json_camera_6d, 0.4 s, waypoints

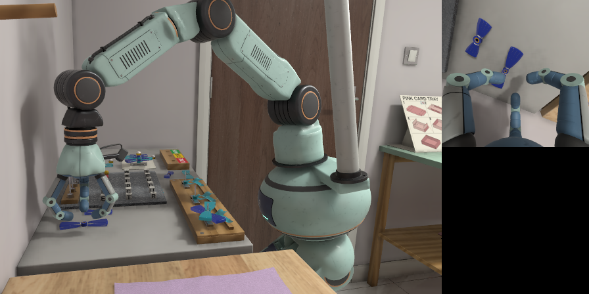R -275 139 717, -4 98 19, 30 19 -94, 40, tips 0 -27 133, 24 14 133, -24 14 133. Base. Camera 314, 4 -98 -19
{"arm": {"position": [-0.275, 0.139, 0.717], "rotation": [0.954, -0.013, 0.301, 0.298, 0.190, -0.936], "gripper": 0.040, "thumb": [0.000, -0.027, 0.133], "index": [0.024, 0.014, 0.133], "middle": [-0.024, 0.014, 0.133]}, "base": [0.000, 0.000, 0.000]}

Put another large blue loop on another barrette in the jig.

{"arm": {"position": [-0.279, 0.140, 0.728], "rotation": [0.952, -0.014, 0.304, 0.301, 0.190, -0.934], "gripper": 0.025, "thumb": [0.000, -0.025, 0.132], "index": [0.022, 0.012, 0.132], "middle": [-0.022, 0.012, 0.133]}, "base": [0.000, 0.000, 0.000]}
